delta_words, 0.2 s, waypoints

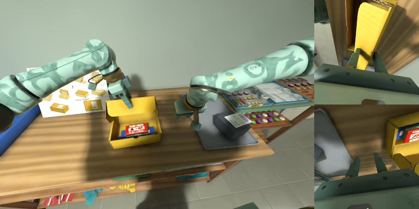R 117 364 318, -6 94 34, -99 0 -17, 40. L -122 311 354, 29 96 -1, -17 6 98, 37. Base. Head -13 42. Camera 517, 0 68 74, 100 0 0

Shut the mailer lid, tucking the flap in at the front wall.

R down 1 away 2 L left 1 down 2 away 1 tipaway 0 close 1 B500500500
